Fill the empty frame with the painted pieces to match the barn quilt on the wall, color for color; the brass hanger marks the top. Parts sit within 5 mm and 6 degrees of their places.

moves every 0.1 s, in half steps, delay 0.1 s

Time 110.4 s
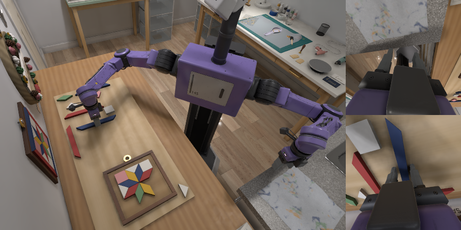C550 R413726420500600499548500412036e443675499 L627687345500600500402500482056e685663397

hold
hold
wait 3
R500480500
R504462497
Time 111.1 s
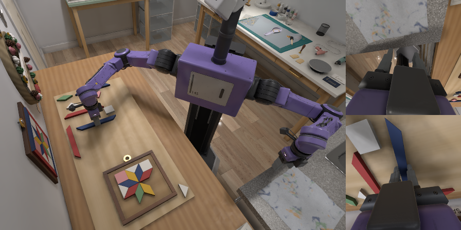C550 R413726420500600499548500412022e443675498 L627687345500600500402500482056e685663397

R518444480
R538440458
R561450429
R579464409
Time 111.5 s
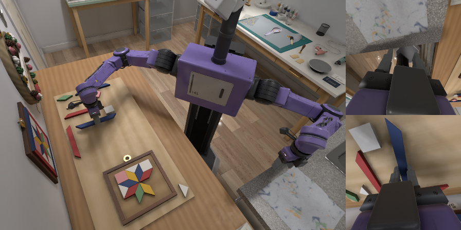C550 R415719418500600499548499412022e441673497 L627687345500600500402500482056e685663397

R590478397500498500500e448402424
R593486394
R593492394
R596496393
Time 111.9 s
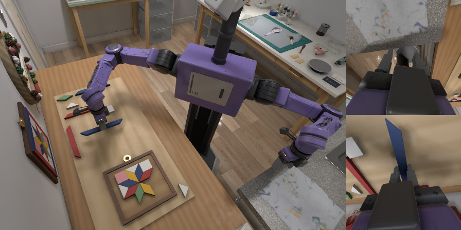C550 R428715403499600500549501413022e434659486 L627687345500600500402500482056e685663397

R597500391
R600504388497500496500
R603508388497498496500
R603510388
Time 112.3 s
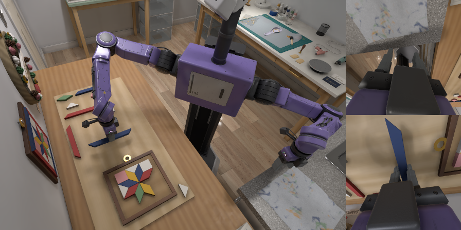C550 R442714387498600501549501413022e432634466 L627687345500600500402500482056e685663396

R604512386
R600516388 L502500501
R589522403496498498500
R570528425 L500500500
